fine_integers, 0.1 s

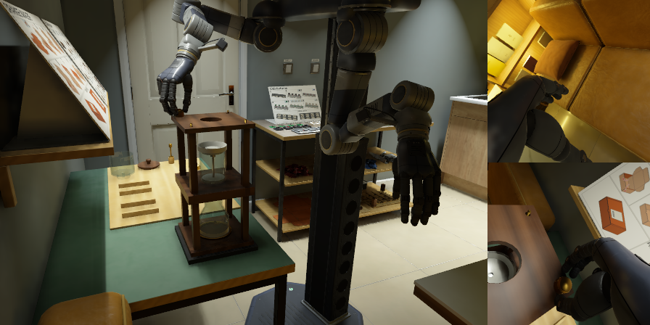R 498 -36 386, 0 -1 -100, 90 44 0, 33, tips 15 23 124, 24 71 125, 6 71 125, -10 40 65, -22 40 59. L 223 481 237, 0 0 -100, -70 -72 0, 96, tips 15 12 123, 21 -106 124, 4 -106 125, -13 -107 122, -28 -104 102. Base. Camera 853 857 547, -51 -80 -32, -85 53 0
49841,-3630,38588,16539,26657,-135,3252,1478,2314,12416,2356,7077,12516,637,7054,12513,-985,4040,6524,-2192,3994,5862,22317,48053,23664,-29093,11810,26,9600,1503,1198,12309,2111,-10566,12424,401,-10620,12530,-1256,-10690,12154,-2816,-10436,10223,0,0,0

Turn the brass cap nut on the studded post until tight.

49835,-3626,38529,12355,28950,-11,3273,1491,2298,12419,2355,7084,12514,639,7039,12507,-983,4027,6603,-2134,3944,5916,22348,48095,23686,-29097,11809,40,9600,1501,1198,12309,2112,-10566,12424,401,-10620,12530,-1257,-10690,12154,-2817,-10436,10223,9,9,2
